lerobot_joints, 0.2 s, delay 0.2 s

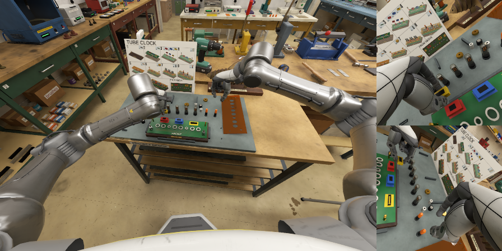R joints 54 61 -46 120 67 -68 27, 632 -185 157, 0 -1 -100, 76 65 -1, 13, tips 15 30 135, 16 71 135, 7 47 81, -11 43 72. L joints 48 36 -49 120 31 -94 61, 624 83 92, 0 0 -100, -98 19 0, 3, tips 17 -38 133, 17 -67 136, 7 -48 68, -11 -47 60. Torso joints 720. Base. Head -4 50. Camera 133 -6 554, 64 -5 -77, -7 -100 0
{"right_j1.pos": 54.2, "right_j2.pos": 60.9, "right_j3.pos": -45.5, "right_j4.pos": 120.3, "right_j5.pos": 67.0, "right_j6.pos": -68.4, "right_j7.pos": 26.7, "right_grip.pos": 12, "right_thumb_x.pos": 15.1, "right_thumb_y.pos": 29.9, "right_thumb_z.pos": 134.5, "right_index_x.pos": 16.3, "right_index_y.pos": 70.5, "right_index_z.pos": 135.4, "right_middle_x.pos": 6.7, "right_middle_y.pos": 47.4, "right_middle_z.pos": 80.5, "right_ring_x.pos": -10.8, "right_ring_y.pos": 43.4, "right_ring_z.pos": 71.7, "left_j1.pos": 48.2, "left_j2.pos": 35.6, "left_j3.pos": -48.8, "left_j4.pos": 119.7, "left_j5.pos": 31.5, "left_j6.pos": -93.5, "left_j7.pos": 60.6, "left_grip.pos": 3, "left_thumb_x.pos": 16.6, "left_thumb_y.pos": -38.2, "left_thumb_z.pos": 133.3, "left_index_x.pos": 16.7, "left_index_y.pos": -67.1, "left_index_z.pos": 135.5, "left_middle_x.pos": 6.9, "left_middle_y.pos": -48.4, "left_middle_z.pos": 67.8, "left_ring_x.pos": -10.6, "left_ring_y.pos": -46.7, "left_ring_z.pos": 60.4, "t1.pos": 719.6, "forward.pos": 0.0, "left.pos": 0.0, "turn_left.pos": 0.0, "pan.pos": -4.1, "tilt.pos": 49.8}

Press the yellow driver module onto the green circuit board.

{"right_j1.pos": 58.8, "right_j2.pos": 54.7, "right_j3.pos": -47.2, "right_j4.pos": 109.4, "right_j5.pos": 78.8, "right_j6.pos": -65.9, "right_j7.pos": 3.6, "right_grip.pos": 12, "right_thumb_x.pos": 15.4, "right_thumb_y.pos": 29.3, "right_thumb_z.pos": 134.2, "right_index_x.pos": 16.0, "right_index_y.pos": 71.2, "right_index_z.pos": 135.4, "right_middle_x.pos": 6.7, "right_middle_y.pos": 47.2, "right_middle_z.pos": 80.5, "right_ring_x.pos": -10.8, "right_ring_y.pos": 43.9, "right_ring_z.pos": 71.5, "left_j1.pos": 52.8, "left_j2.pos": 24.8, "left_j3.pos": -55.4, "left_j4.pos": 118.5, "left_j5.pos": 27.2, "left_j6.pos": -100.6, "left_j7.pos": 68.4, "left_grip.pos": 0, "left_thumb_x.pos": 21.6, "left_thumb_y.pos": -78.2, "left_thumb_z.pos": 111.3, "left_index_x.pos": 27.0, "left_index_y.pos": -19.7, "left_index_z.pos": 106.6, "left_middle_x.pos": 6.8, "left_middle_y.pos": -48.2, "left_middle_z.pos": 67.6, "left_ring_x.pos": -10.6, "left_ring_y.pos": -46.8, "left_ring_z.pos": 60.4, "t1.pos": 720.0, "forward.pos": 0.0, "left.pos": -0.1, "turn_left.pos": 0.0, "pan.pos": -4.0, "tilt.pos": 49.7}
